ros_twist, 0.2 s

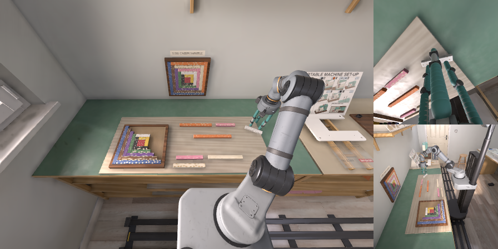R 565 -282 856, 0 1 -100, 4 -100 -1, 48. Base. Head 0 50. Camera 16 169 1519, 64 0 -77, 0 -100 0

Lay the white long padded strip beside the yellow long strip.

twist: {linear: {x: -0.071, y: 0.028, z: -0.030}, angular: {x: 0.00, y: 0.00, z: 0.00}}
gripper: {position: 0.048}
cmd_vel: {linear: {x: 0.000, y: 0.000}, angular: {z: 0.00}}
head: {pan: 0.00, tilt: 0.00}
